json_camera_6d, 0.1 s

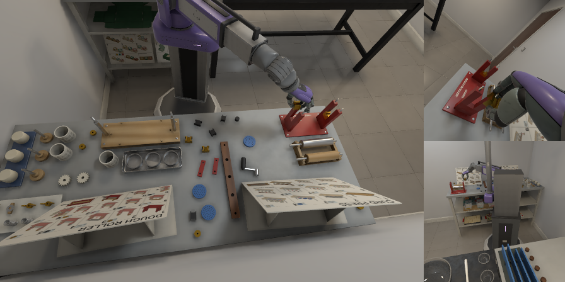R 355 -151 835, 8 51 86, 100 0 -9, 18, tips 16 32 121, 21 66 123, 4 65 123, -13 83 120, -28 84 106. Base. Camera 1705, 7 -43 -90
{"arm": {"position": [0.355, -0.151, 0.835], "rotation": [0.047, -0.862, 0.505, 0.996, -0.001, -0.094], "gripper": 0.018, "thumb": [0.016, 0.032, 0.121], "index": [0.021, 0.066, 0.123], "middle": [0.004, 0.065, 0.123], "ring": [-0.013, 0.083, 0.120], "little": [-0.028, 0.084, 0.106]}, "base": [0.000, 0.000, 0.000]}

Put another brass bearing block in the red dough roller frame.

{"arm": {"position": [0.377, -0.161, 0.827], "rotation": [-0.084, -0.828, 0.554, 0.981, -0.167, -0.102], "gripper": 0.003, "thumb": [0.016, 0.044, 0.117], "index": [0.021, 0.059, 0.121], "middle": [0.004, 0.060, 0.122], "ring": [-0.013, 0.082, 0.120], "little": [-0.028, 0.084, 0.105]}, "base": [0.000, 0.000, 0.000]}
